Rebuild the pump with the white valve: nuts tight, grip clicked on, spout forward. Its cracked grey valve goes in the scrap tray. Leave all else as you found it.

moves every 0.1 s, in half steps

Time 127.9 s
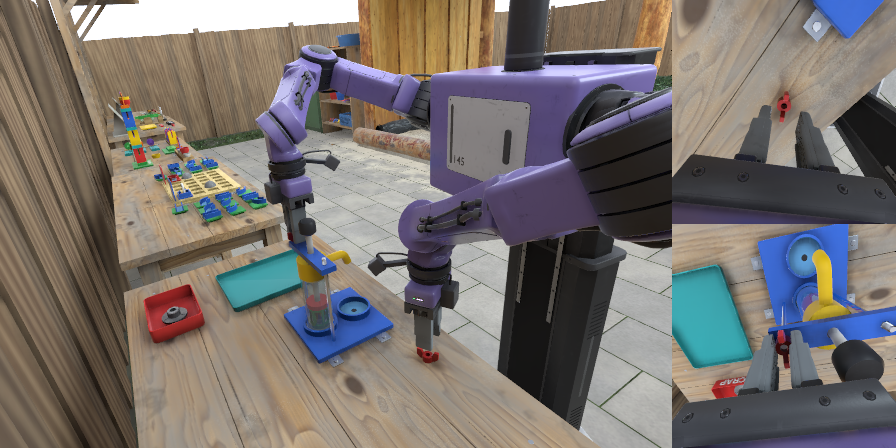C524 R474585423500600500549500413018e489509503 L530621384500600500553500585030e554525315

hold
R497502501500500500512
hold
hold
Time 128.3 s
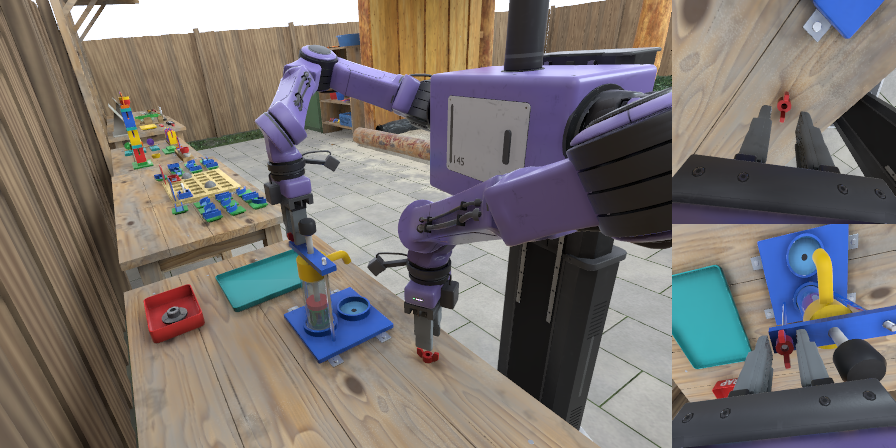C524 R474585423500600500549500413030e489509503 L530621384500600500553500585030e554525315

R500500500
R503488499e499502502
R503466499e504492506
R498458505
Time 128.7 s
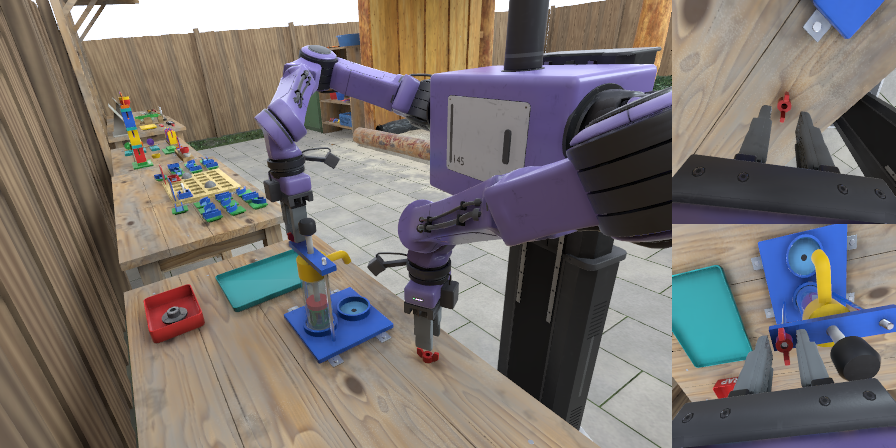C524 R474583423500600500549500413030e489509503 L530621384500600500553500585030e554525315

R491466516
R487482525500500500470
R484494532
R485500528
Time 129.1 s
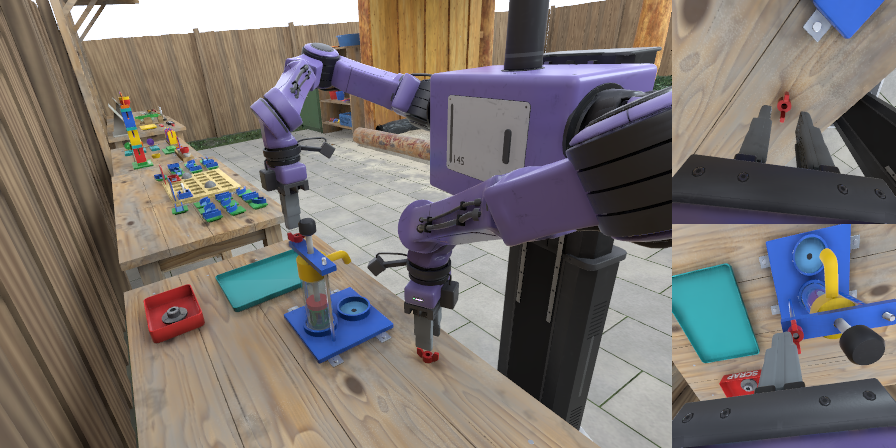C524 R472579426500600500549500413000e490508506 L530621384500600500553500585030e554525315

R490506517
R495512507
R499522502
R507524503
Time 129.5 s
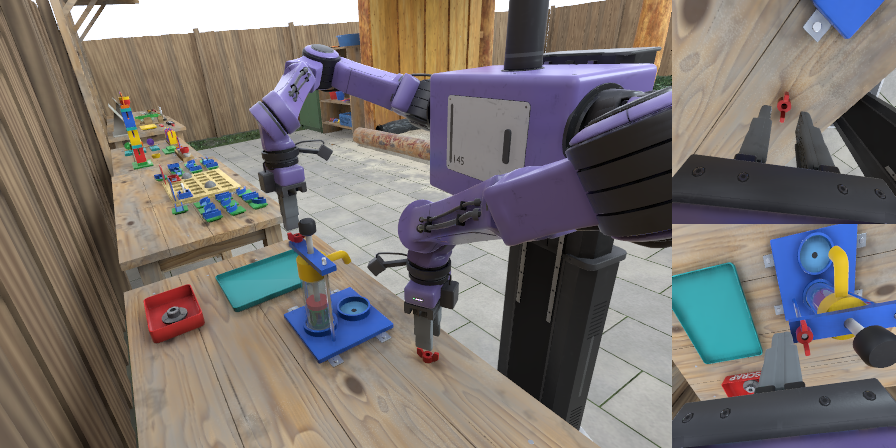C524 R471581428500600500549500413000e490509508 L530621384500600500553500585030e554524315

R522520510e501512513
R535512511
R545506502
R544502489
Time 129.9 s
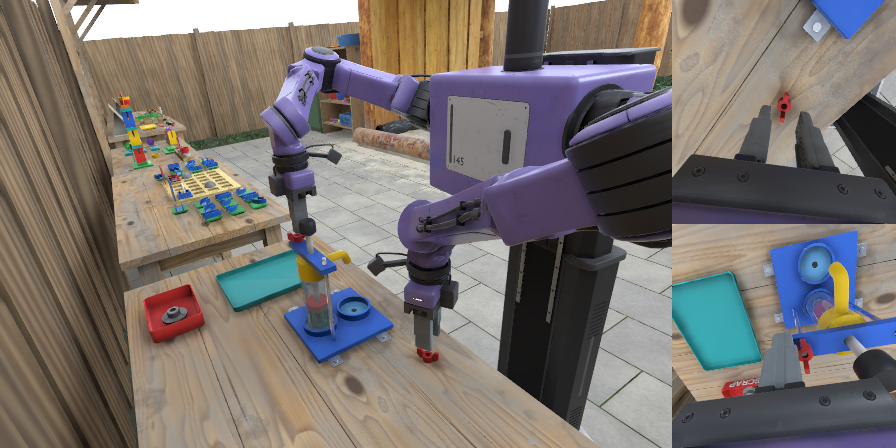C524 R476584429500600500549500413000e491510510 L530621384500600500553500585030e554525315

R539500471
R529500460
R517500453
R500500452e487498455
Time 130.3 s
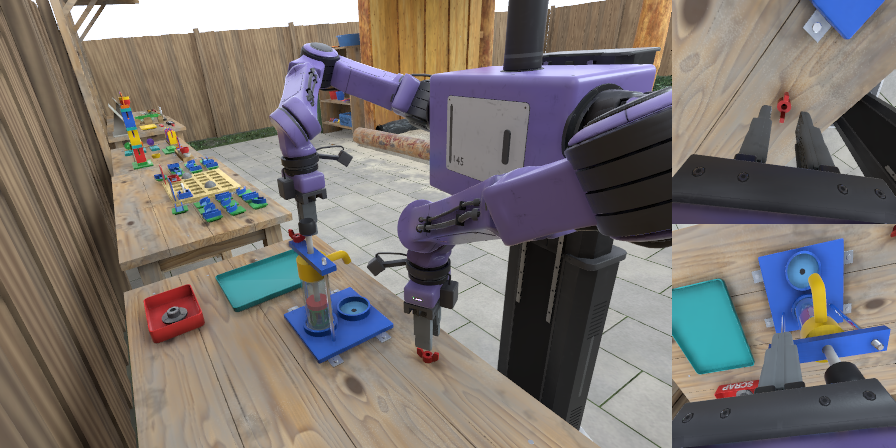C524 R480584423500600500549500413000e490508505 L530621384500600500553500585030e554525315

R482500457e486506459
R466500463
R455500469
R451500478
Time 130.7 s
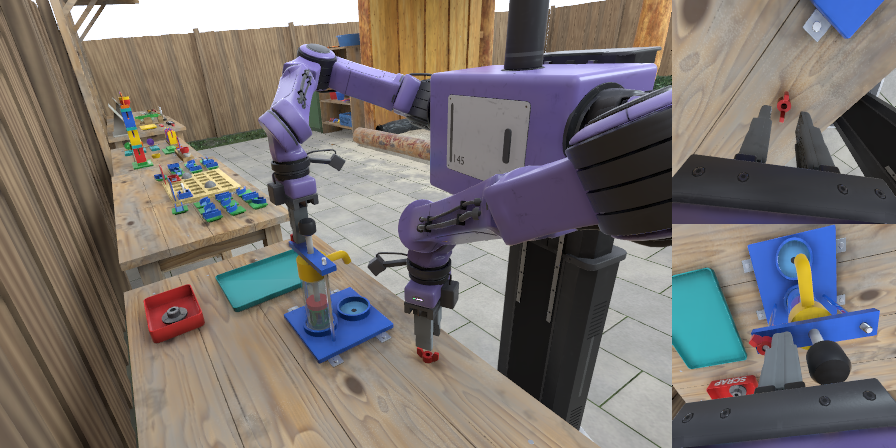C524 R476584417500600500549500413000e488509499 L530621384500600500553500585030e554524315

R451500492
R455500508
R460500526
R470500539e502512534
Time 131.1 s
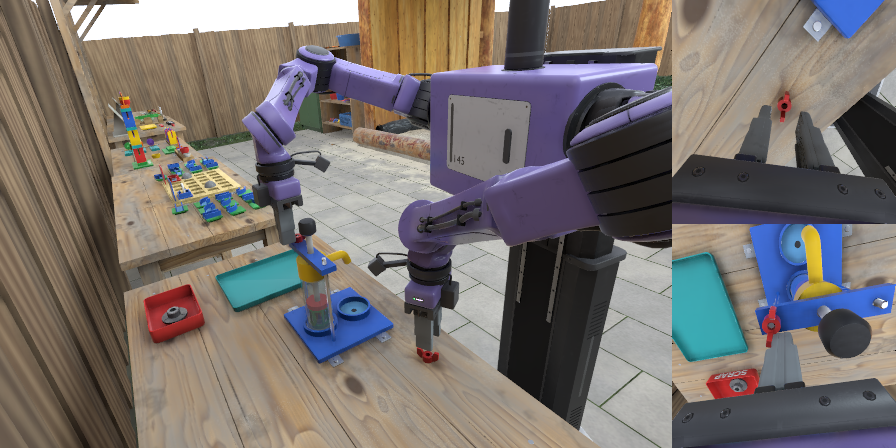C524 R469584418500600500549500413000e487510498 L531621384500600500553500585030e554524315

R479500548e507512544
R498502549
R517500545
R533500539
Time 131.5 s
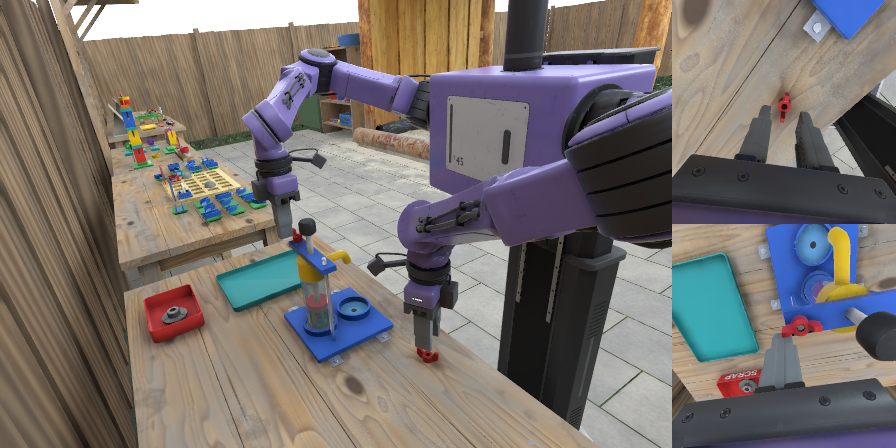C524 R468584426500600500549500413000e488511505 L530621384500600500553500585030e554525315

R543500532
R547500523
R550500511
R546500494e502496501
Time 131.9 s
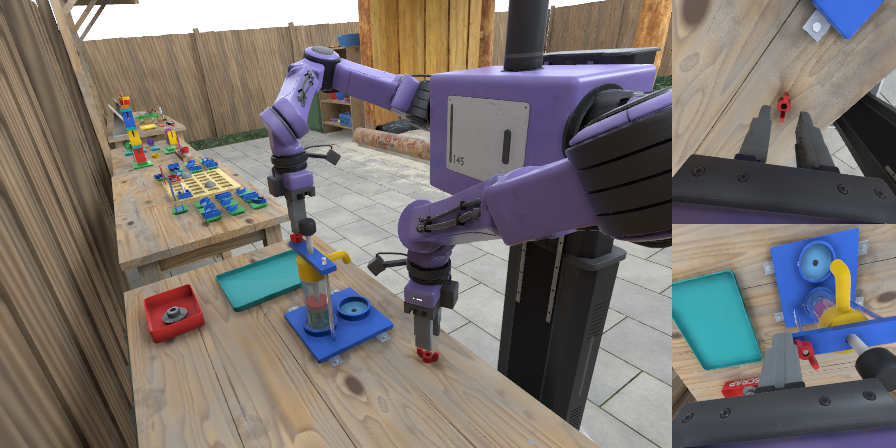C524 R475584429499600500549500413000e491510510 L530621384500600500553500585030e554525315

R543500477
R533500464
R522500455
R508500453
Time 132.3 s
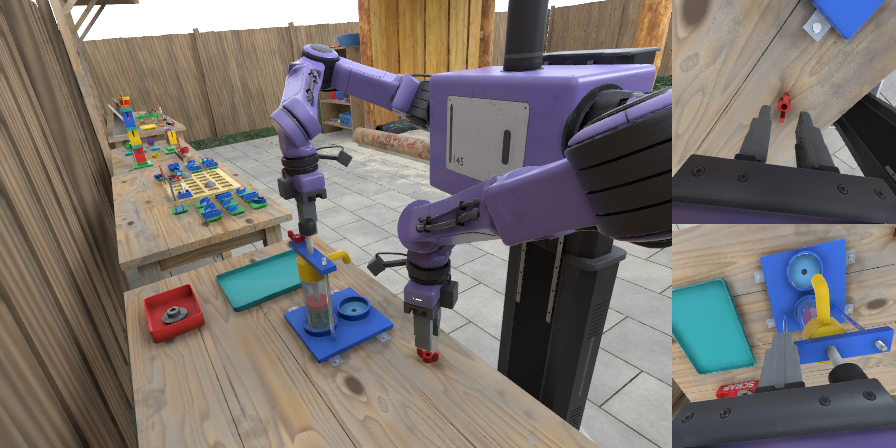C524 R480584424500600500549500413000e490509506 L530621384500600500553500585030e554525315

R488500453
R471500461
R460500467e489510467
R452500474e489514475
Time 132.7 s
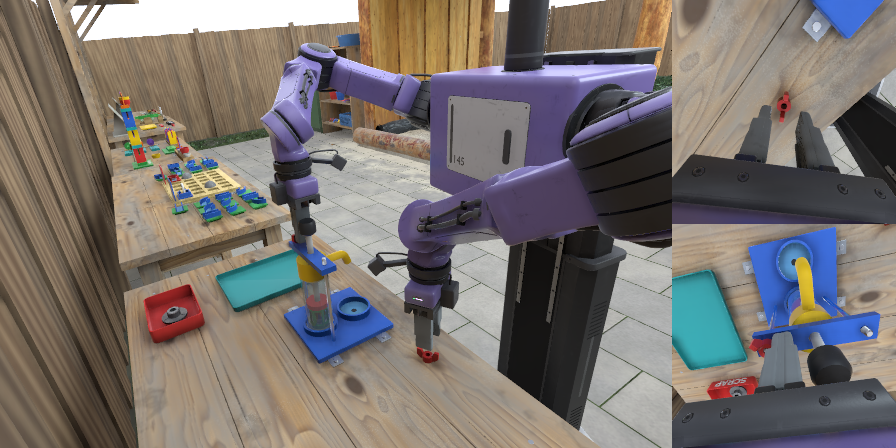C524 R476584418500600500549500413000e488508499 L530621384500600500553500585030e554525315

R450500484
R451500502
R458500521
R468500527
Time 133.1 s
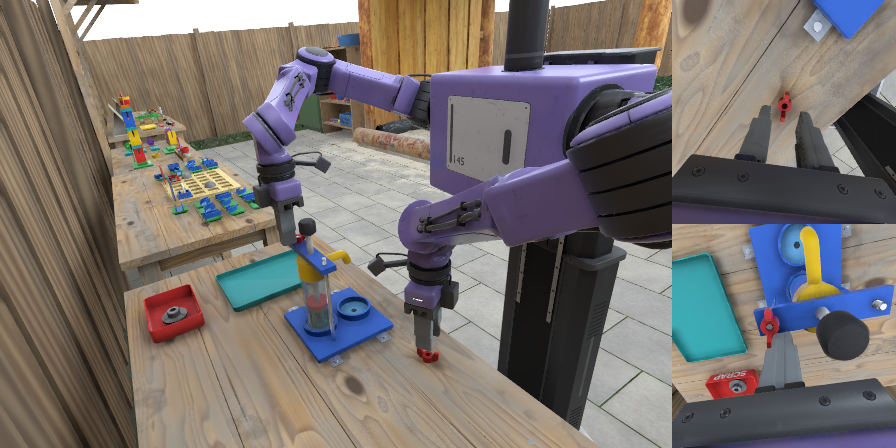C524 R469584418500600500549500413000e487510497 L530621384500600500553500585030e554525315

hold
R490500513
hold
hold
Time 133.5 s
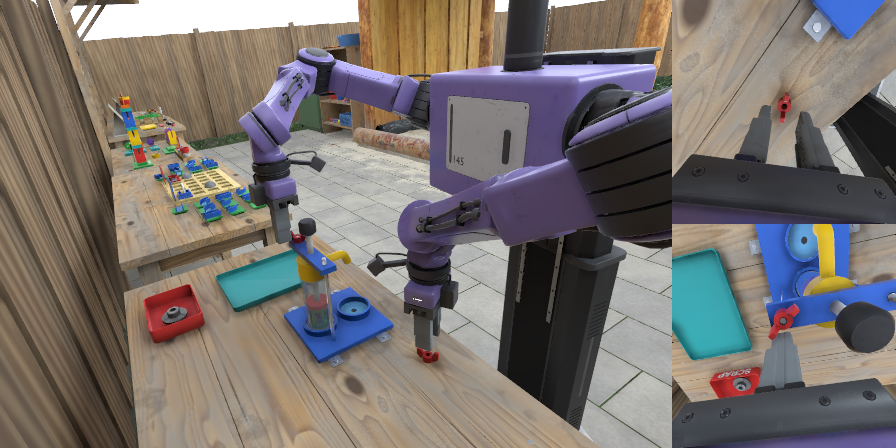C524 R467584420500600500549500413000e487511500 L530621384500600500553500585030e554525315

hold
hold
hold
R497500516
R497500531
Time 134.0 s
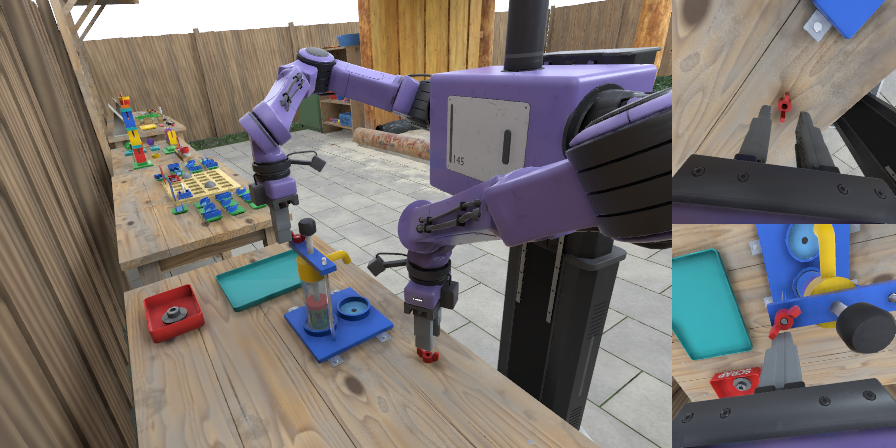C524 R467584421500600500549500413000e487511500 L530621384500600500553500585030e554525315

R506500542e508506541
R521500542e509508543
R534500537
R543500530
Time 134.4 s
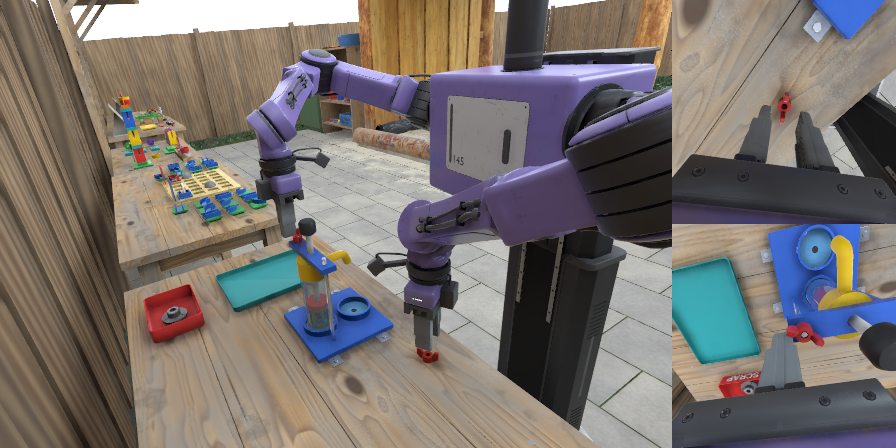C524 R470584427500600500549500413000e489511507 L530621384500600500553500585030e554525315

R548500521
R551500509
R545500492
R539500476
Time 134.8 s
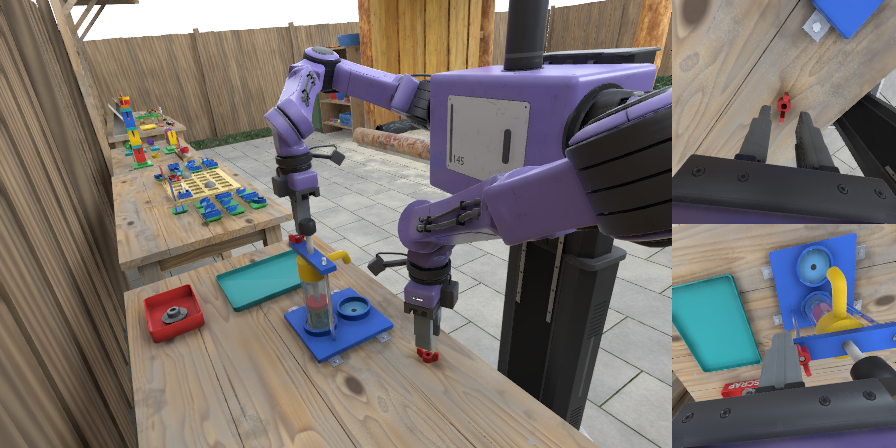C524 R477584429499600500549500413000e491510510 L530621384500600500553500585030e554525315

R532500462
R522500455e488494458
R506500452e487500455
R485500454
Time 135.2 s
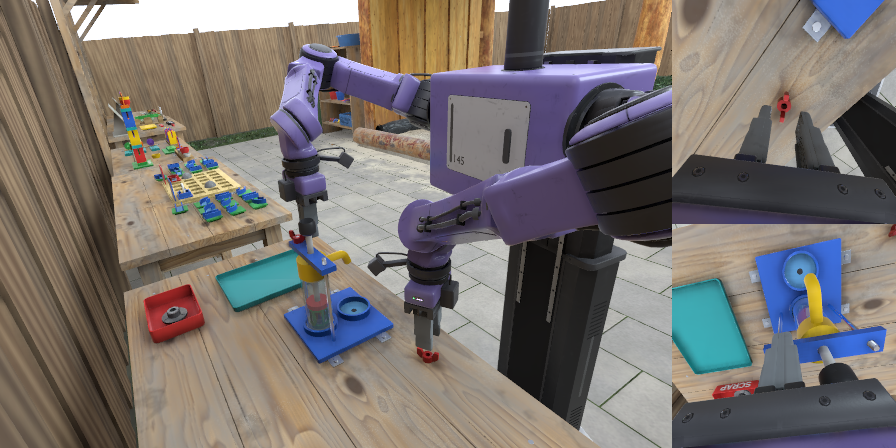C524 R480584422500600500549500413000e489509504 L530621384500600500553500585030e554524315

R469500462
R457500468
R451500476
R449500486
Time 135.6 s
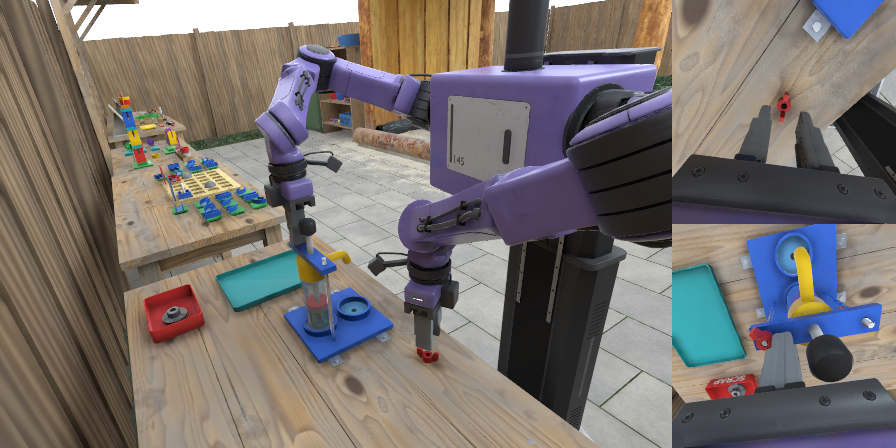C524 R474584417500600500549500413000e488509498 L530621384500600500553500585030e554525315

R454500506
R461498520e498512514
R472484523e501506518
R486470518
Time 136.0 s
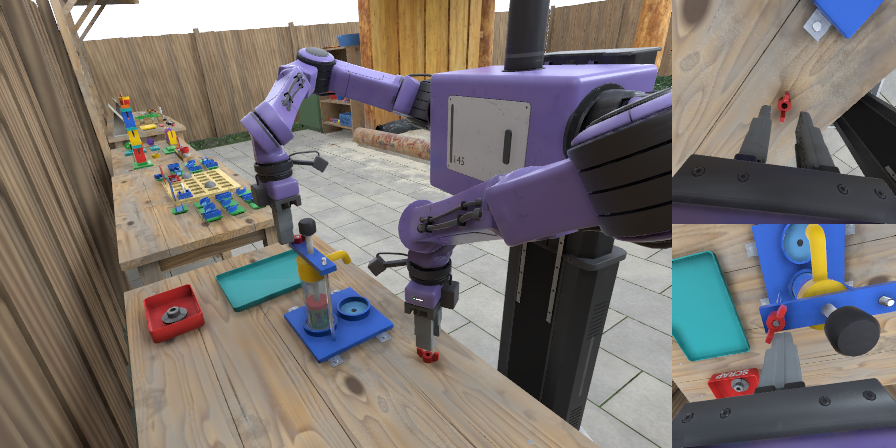C524 R468583419500600500549500413000e487511498 L530621384500600500553500585030e554525315

R515468520
R543474526500492500500
R544486524500456500500e508502532
R530492516500414500530e498522523
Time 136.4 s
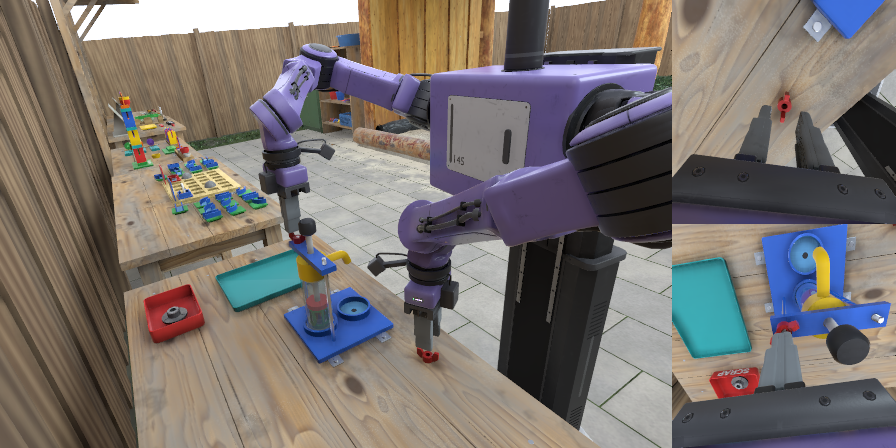C524 R473579422500600500558500419002e489508503 L531621384500600500553500585030e554525315

R510498507502380501500e490538513
R502502501503366499500e488540508
R500502500502360501500
R500500500500358500500e489542506
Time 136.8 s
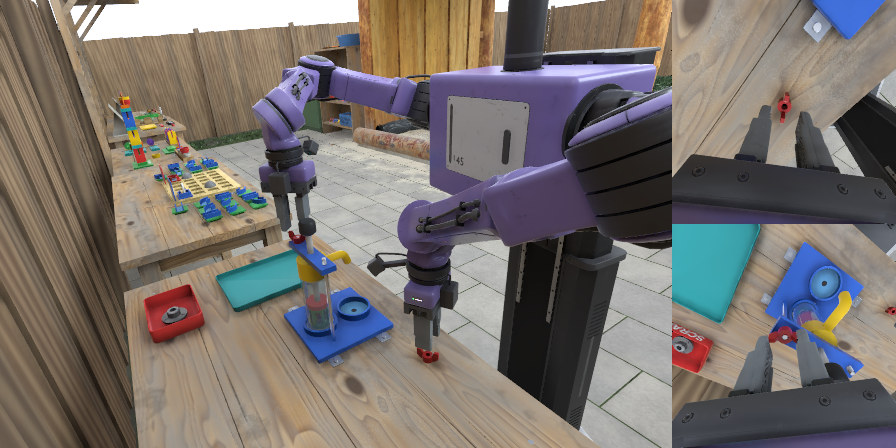C524 R474579423500600500597500478030e487514505 L530621384500600500553500585030e554525315

R502500501500358500500
R500500500500358500500e490542502
R500502500500358500500
R500502500500362500500e493540501
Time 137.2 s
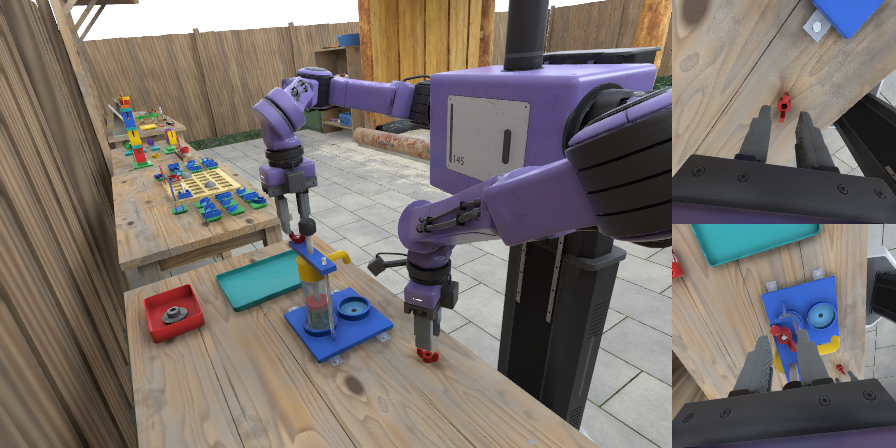C524 R474579423500600500585500553030e486521506 L530621384500600500553500585030e554525315

R500506500500380500500
R500512500500404500500
R500522500500440500500e496530500
R500530500e496526498
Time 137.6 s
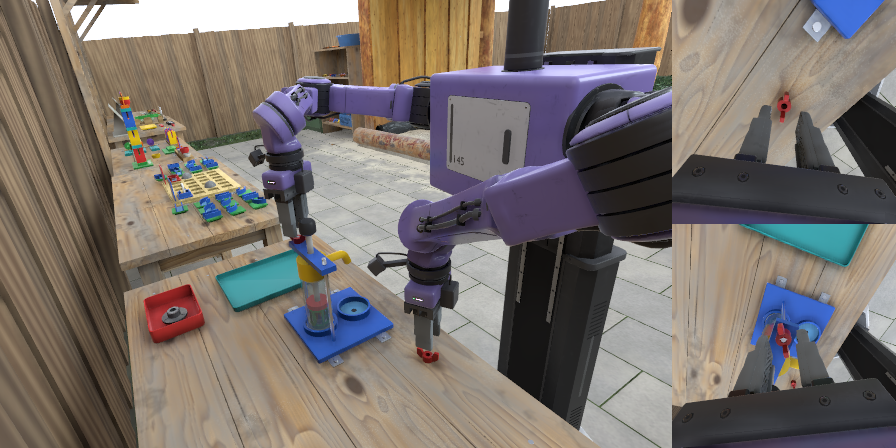C524 R474582423500600500549500587030e485526506 L530621384500600500553500585030e554525315

R500532500e497524501
R500526500
hold
hold
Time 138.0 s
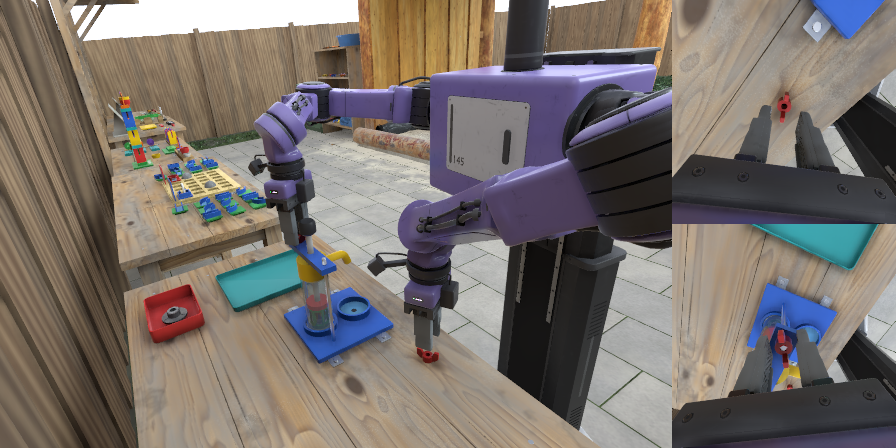C524 R474585423500600500547500588030e485529506 L530621384500600500553500585030e554525315

hold
hold
R500500500500500500470
hold
hold
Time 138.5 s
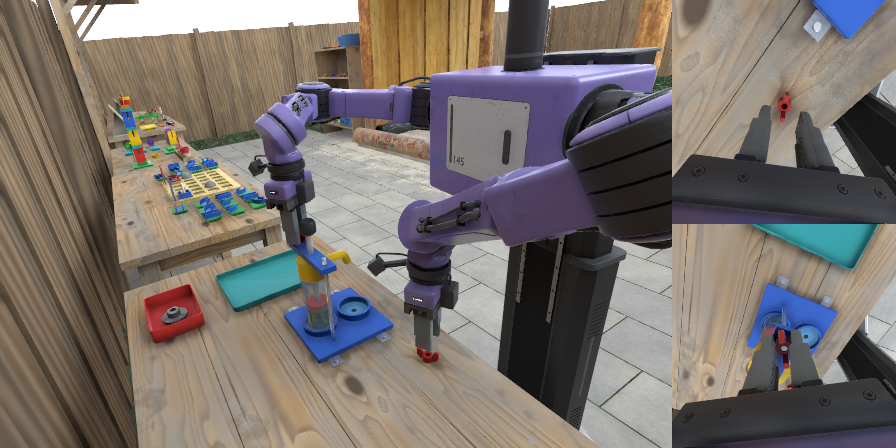C524 R474586423500600500547500588018e485529506 L530621384500600500553500585030e554525315

hold
R501500503500504500500
R501500503500530500500
R501500503500560500500
R502500501500570500500e502482501
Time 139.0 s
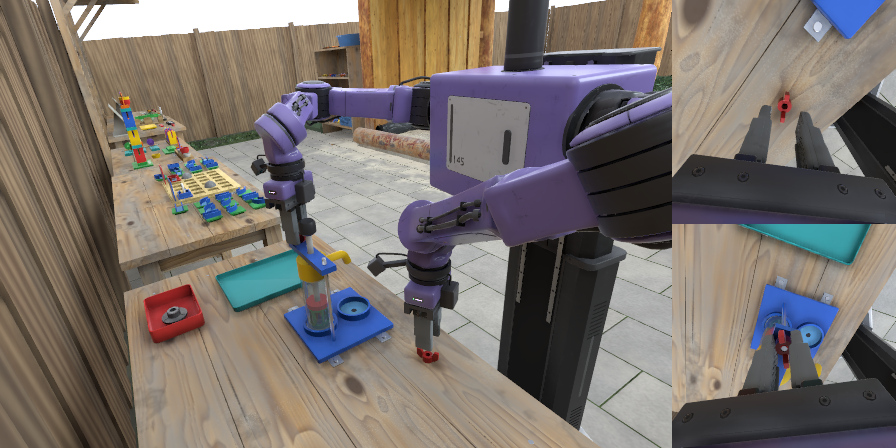C524 R474586423500600500557500582018e485528506 L530621384500600500553500585030e554525315

R502500501500566500500
R502500501500556500500
R502500501500550500500
R502500501500548500500
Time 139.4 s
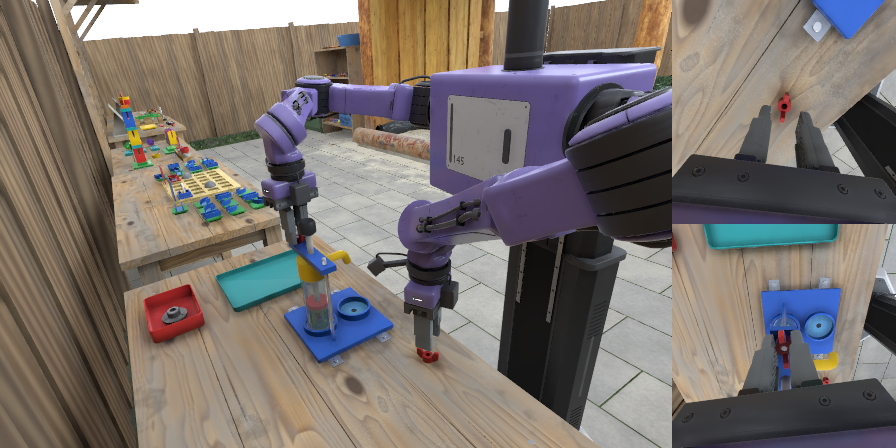C524 R474586423500600500581500559018e485525506 L530621384500600500553500585030e554524315

R502500501500548500500e501492498
R502500501500548500500
R500500500500548500500
R500500500500548500500
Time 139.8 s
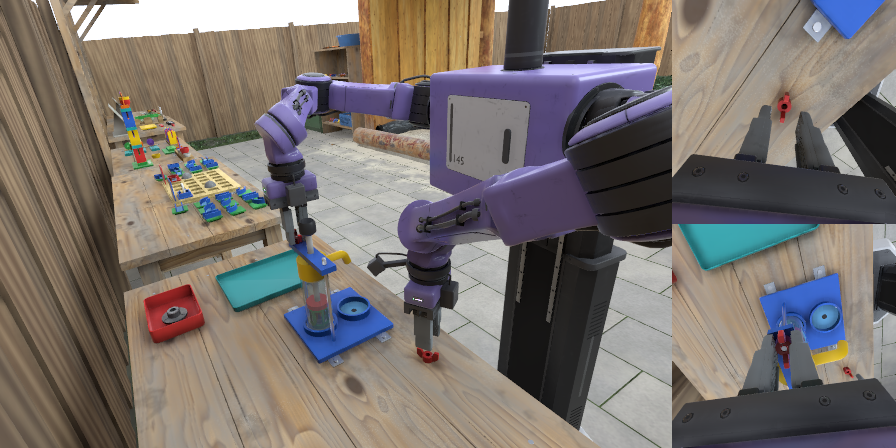C524 R474586423500600500593500536018e485524506 L530621384500600500553500585030e554524315

R499500502500546500500
R500500500500538500500
R500500500500530500500
R500500500500522500500
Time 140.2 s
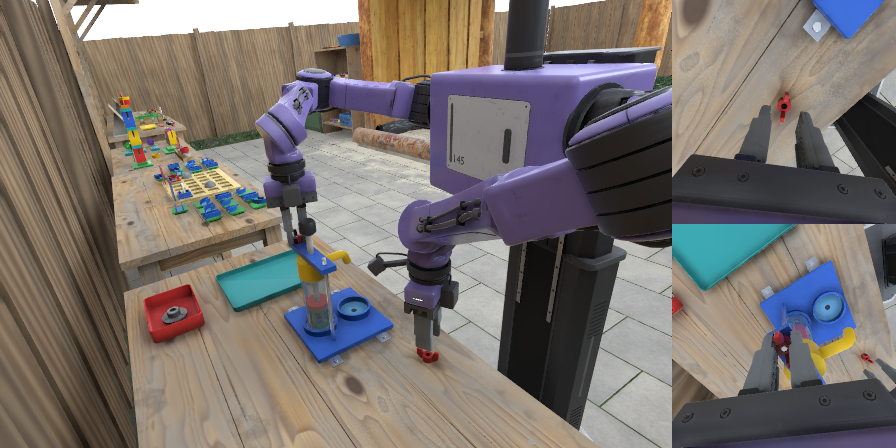C524 R474586423500600500599500515017e486521505 L530621384500600500553500585030e554524315

R500500500500518500500e500500500
R500500500500516500500
R500500500500518500500
R500500500500526500500
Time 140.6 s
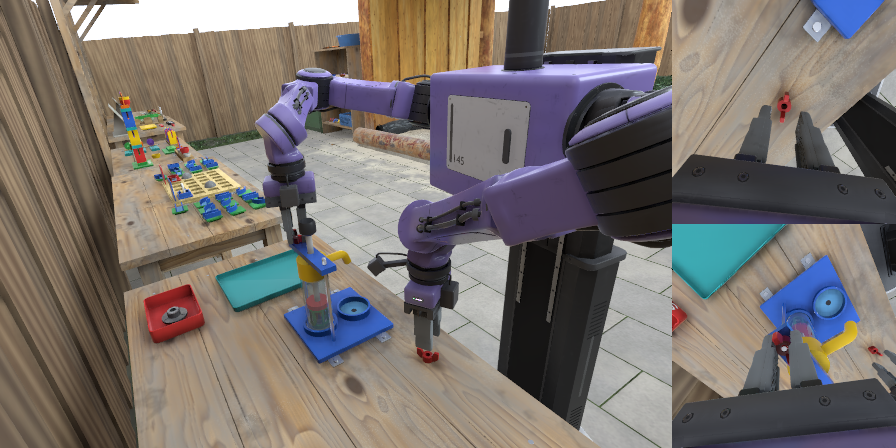C524 R474586423500600500600500505017e486521505 L530621384500600500553500585030e554524315

R500500500500534500500
R500500500500542500500
R500500500500546500500e502492501
R500500500500540500500
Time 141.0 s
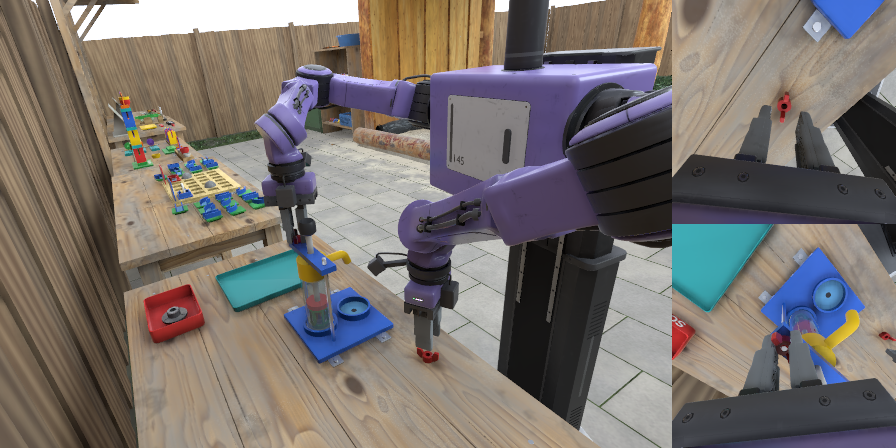C524 R474586423500600500599500487017e486519505 L530621384500600500553500585030e554524315

R500500500500532500500
R500500500500524500500
R500500500500494500500
hold
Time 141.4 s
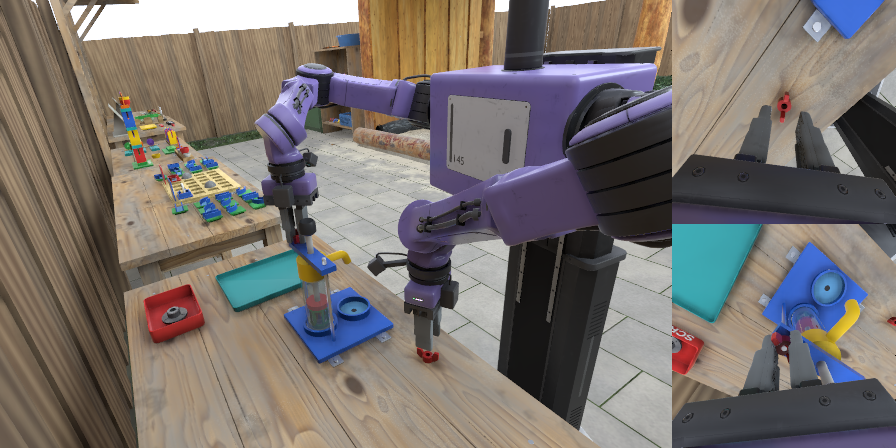C524 R474586423500600500597500475017e486519505 L530621384500600500553500585030e554524315

hold
hold
hold
R500500500500496500513
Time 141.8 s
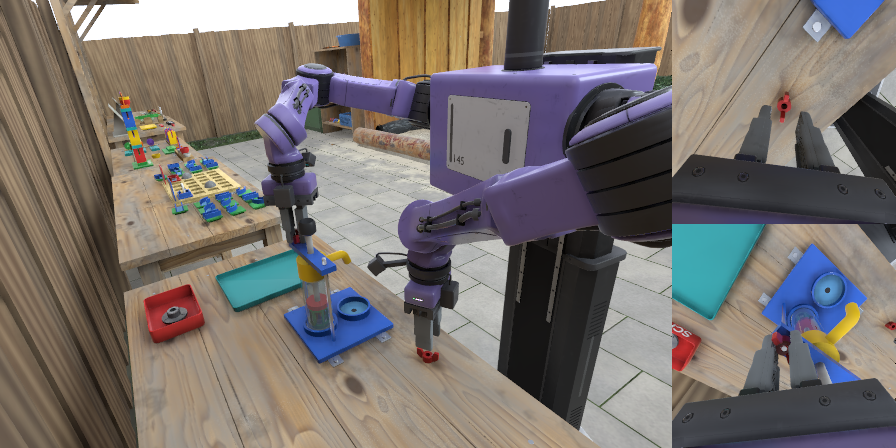C524 R474586423500600500598500479017e486519505 L530621384500600500553500585030e554524315

hold
R500500500500498500500
hold
R500492500 L500506500
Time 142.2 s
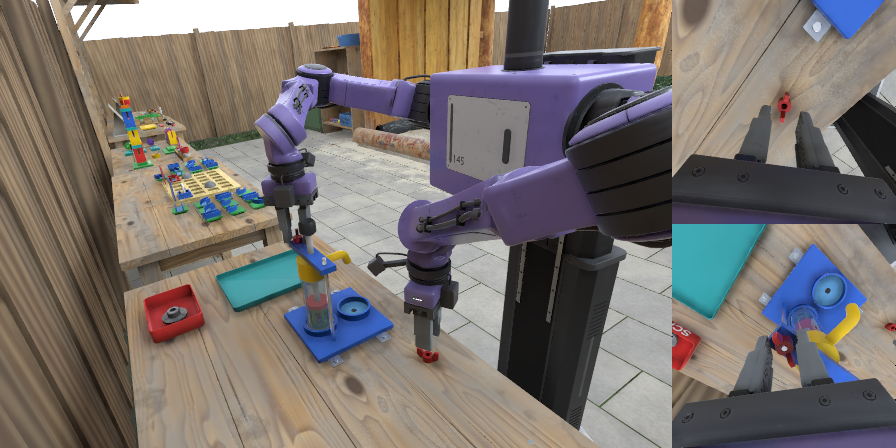C524 R474586423500600500598500480030e486519505 L530621384500600500553500585030e554524315

R500472500 L500520500
R498450504 L500536500
R495432515e512474516 L502548501
R489428535e518478534 L502550501
